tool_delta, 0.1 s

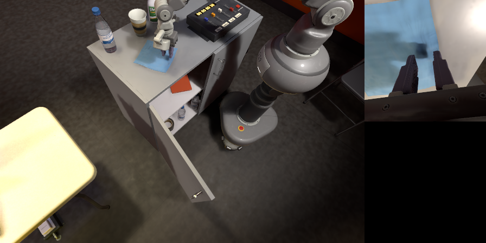R -40 671 688, 4 100 -1, 94 -4 -33, 28. Camera 1536, 5 90 42, 100 -5 0

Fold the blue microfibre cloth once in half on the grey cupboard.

R500507521504499500500
